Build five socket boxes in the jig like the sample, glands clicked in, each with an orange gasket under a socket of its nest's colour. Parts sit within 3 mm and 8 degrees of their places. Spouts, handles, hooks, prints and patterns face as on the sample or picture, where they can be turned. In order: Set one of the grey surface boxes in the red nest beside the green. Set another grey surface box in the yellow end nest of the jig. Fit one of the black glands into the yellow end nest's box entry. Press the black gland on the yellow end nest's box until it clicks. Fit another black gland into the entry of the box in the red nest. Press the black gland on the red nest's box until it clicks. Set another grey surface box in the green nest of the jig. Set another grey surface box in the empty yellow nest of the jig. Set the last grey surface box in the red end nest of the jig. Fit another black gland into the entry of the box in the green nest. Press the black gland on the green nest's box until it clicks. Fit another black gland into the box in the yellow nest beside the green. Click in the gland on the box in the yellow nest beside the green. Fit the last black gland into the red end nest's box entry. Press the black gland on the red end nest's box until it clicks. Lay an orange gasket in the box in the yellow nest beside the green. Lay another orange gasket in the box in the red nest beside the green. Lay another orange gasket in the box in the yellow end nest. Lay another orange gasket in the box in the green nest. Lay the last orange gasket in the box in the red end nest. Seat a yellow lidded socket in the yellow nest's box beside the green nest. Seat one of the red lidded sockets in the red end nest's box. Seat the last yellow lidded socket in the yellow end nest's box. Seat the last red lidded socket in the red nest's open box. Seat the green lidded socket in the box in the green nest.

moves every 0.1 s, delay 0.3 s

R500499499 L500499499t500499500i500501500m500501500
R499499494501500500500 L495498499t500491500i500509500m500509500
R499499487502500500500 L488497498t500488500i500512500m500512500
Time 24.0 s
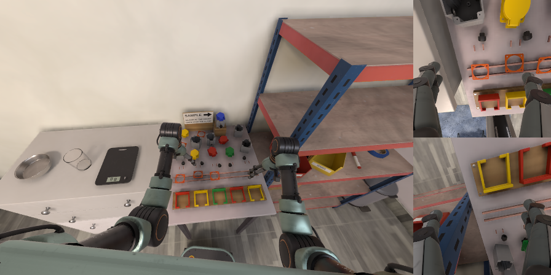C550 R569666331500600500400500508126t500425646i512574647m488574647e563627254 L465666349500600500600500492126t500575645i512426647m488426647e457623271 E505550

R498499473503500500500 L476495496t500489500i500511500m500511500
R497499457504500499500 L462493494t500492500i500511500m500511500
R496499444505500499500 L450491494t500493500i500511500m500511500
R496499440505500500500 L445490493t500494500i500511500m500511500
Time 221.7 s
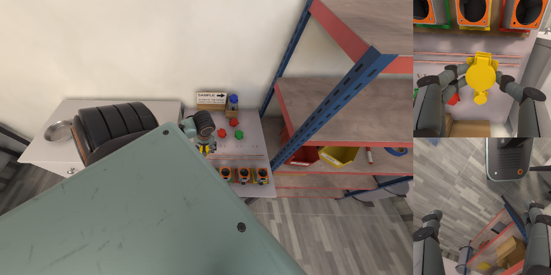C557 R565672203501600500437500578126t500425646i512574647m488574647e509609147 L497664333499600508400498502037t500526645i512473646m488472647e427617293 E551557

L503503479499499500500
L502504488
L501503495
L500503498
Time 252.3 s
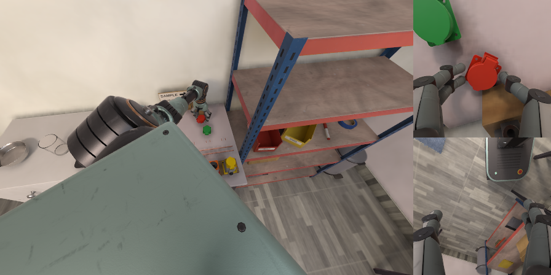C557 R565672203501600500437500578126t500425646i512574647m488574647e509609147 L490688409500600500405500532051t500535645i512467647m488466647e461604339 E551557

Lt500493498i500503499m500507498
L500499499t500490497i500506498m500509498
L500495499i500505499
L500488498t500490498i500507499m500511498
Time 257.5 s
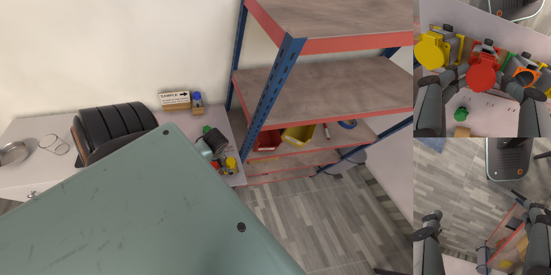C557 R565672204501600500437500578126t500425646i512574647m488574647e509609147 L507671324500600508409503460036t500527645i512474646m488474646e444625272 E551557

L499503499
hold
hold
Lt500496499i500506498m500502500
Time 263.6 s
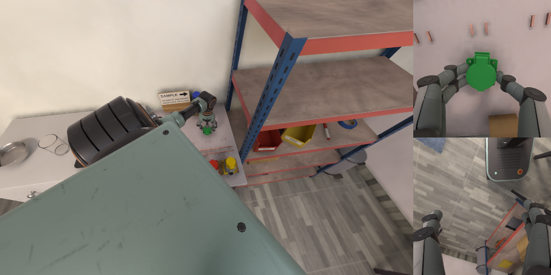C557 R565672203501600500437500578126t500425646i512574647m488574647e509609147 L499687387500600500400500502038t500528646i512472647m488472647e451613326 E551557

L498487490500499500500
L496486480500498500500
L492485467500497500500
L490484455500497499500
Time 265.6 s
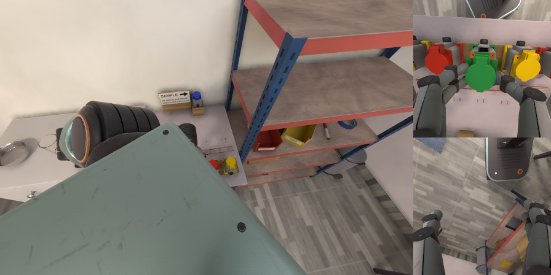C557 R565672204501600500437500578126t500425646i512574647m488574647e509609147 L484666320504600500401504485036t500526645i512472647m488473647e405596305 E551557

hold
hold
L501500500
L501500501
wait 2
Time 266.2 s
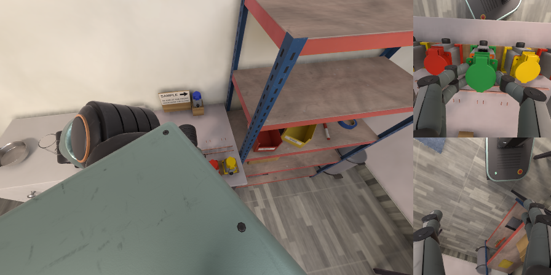C557 R565672203501600500437500578126t500425646i512574647m488574647e509609147 L484666320504600500401504485036t500526645i512472647m488473647e405596304 E551557

Lt500491498i500510497m500510497
hold
L501502500
L500507500
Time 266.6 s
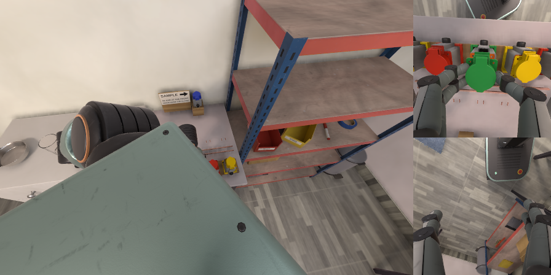C557 R565672203501600500437500578126t500425646i512574647m488574647e509609147 L484666320504600500401504485036t500526645i512473647m488473647e406596304 E551557

L500511500
L500512499
L500512499
L500511499
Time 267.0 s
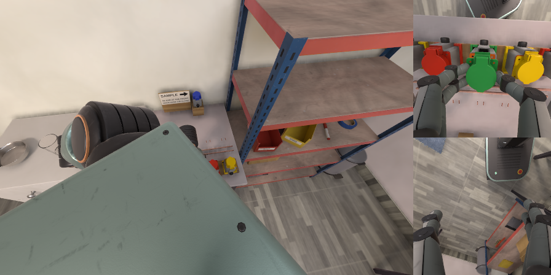C557 R565672203501600500437500578126t500425646i512574647m488574647e509609147 L484669320504600500401504485036t500527645i512473646m488473647e407599301 E551557

L500509500
L501505500
hold
L500500500
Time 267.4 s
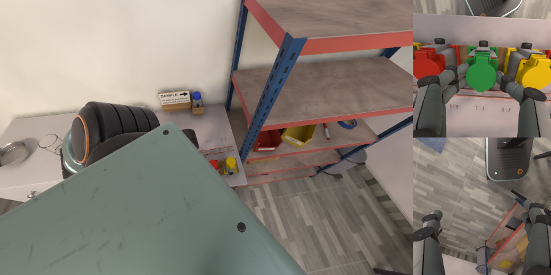C557 R565672204501600500437500578126t500425646i512574647m488574647e509609147 L484674320504600500401504485036t500527645i512473646m488473647e408603295 E551557

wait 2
Lt500493498i500507498m500507498
Lt500498500i500502500m500502500
Lt500501500i500499500m500499500
Lt500502500i500498500m500498500
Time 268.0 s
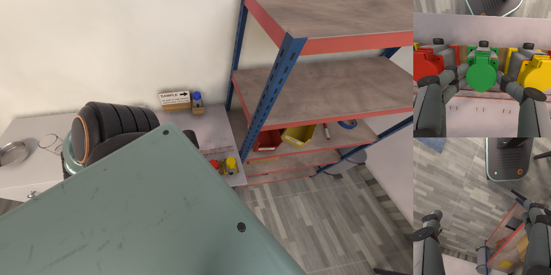C557 R565672204501600500437500578126t500425646i512574647m488574647e509609147 L484675320504600500401504485037t500527645i512473646m488473647e409603294 E551557

Lt500503500i500497500m500496500
Lt500504500i500496500m500496500
Lt500508500i500491500m500492500
Li500494500m500494500
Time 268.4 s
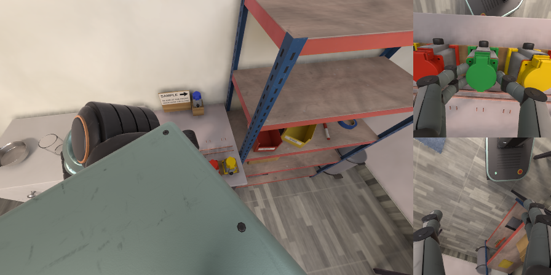C557 R565672204501600500437500578126t500425646i512574647m488574647e509609147 L484675320504600500401504485041t500529645i512471647m488471647e409603294 E551557

hold
hold
L500498499
L500491499
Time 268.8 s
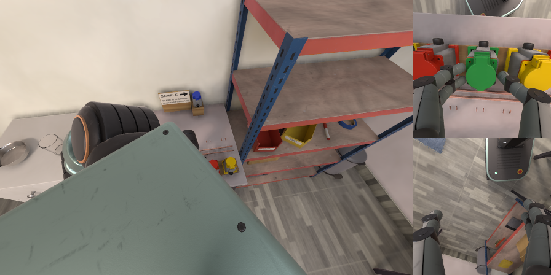C557 R565672204501600500437500578126t500425646i512574647m488574647e509609147 L484675320504600500401504485055t500536645i512464647m488465647e409603294 E551557

L501482500
L501471501
L500465500
L500469500
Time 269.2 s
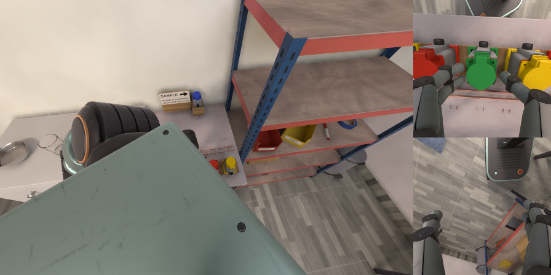C557 R565672204501600500437500578126t500425646i512574647m488574647e509609147 L484672320504600501401504485056t500537645i512464647m488464647e407601298 E551557

L501478500
L501487499
L501494498
L501497498
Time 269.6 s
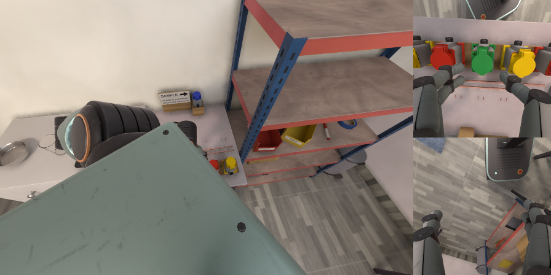C557 R565672203501600500437500578126t500425646i512574647m488574647e509609147 L485659320504600501401504485056t500537645i512464647m488464647e405584319 E551557

hold
L500499500
hold
hold
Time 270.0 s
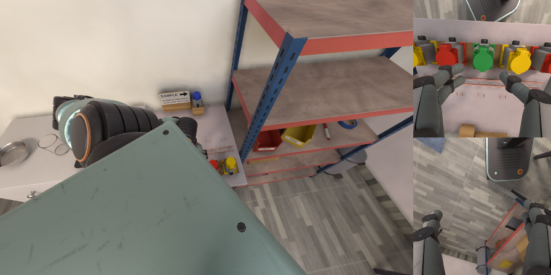C557 R565672203501600500437500578126t500425646i512574647m488574647e509609147 L485657320504600500401504485056t500537645i512464647m488464647e405581322 E551557

hold
hold
hold
hold
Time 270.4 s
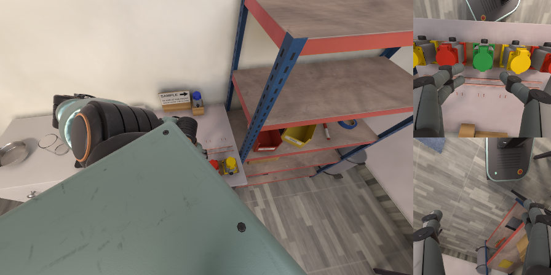C557 R565672203501600500437500578126t500425646i512574647m488574647e509609147 L485657320504600500401504485056t500537645i512464647m488464647e405581323 E551557

hold
hold
hold
hold
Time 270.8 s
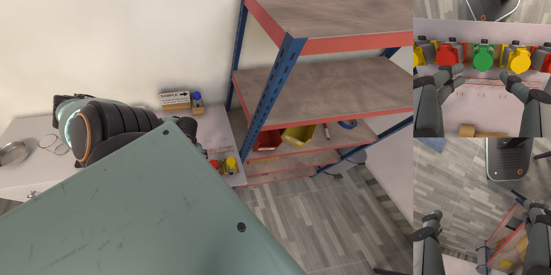C557 R565672204501600500437500578126t500425646i512574647m488574647e509609147 L485657320504600500401504485056t500537645i512464647m488464647e405581323 E551557

hold
hold
hold
hold
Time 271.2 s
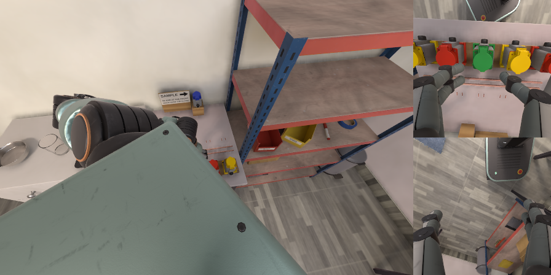C557 R565672203501600500437500578126t500425646i512574647m488574647e509609147 L485657320504600500401504485056t500537645i512464647m488464647e405581323 E551557

done
